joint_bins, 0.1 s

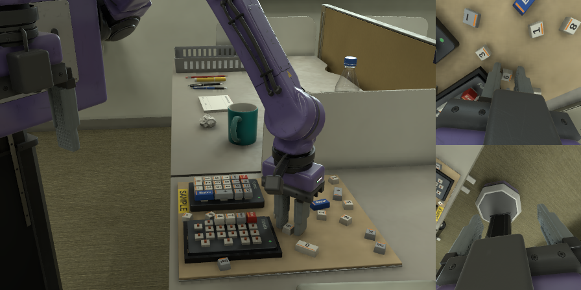R joints 152 47 47 124 -26 -92 85, 387 -174 270, 0 0 -100, 0 -100 0, 94. L joints 126 -12 -2 93 17 -38 99, 527 209 24, 0 8 -100, 100 -7 0, 26. Torso joints 689. Base. Camera 794 -404 466, -52 75 -40, 82 57 -1

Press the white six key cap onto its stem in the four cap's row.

128 128 128 128 128 128 128 255 127 128 128 127 128 127 128 71 128 128 128 128
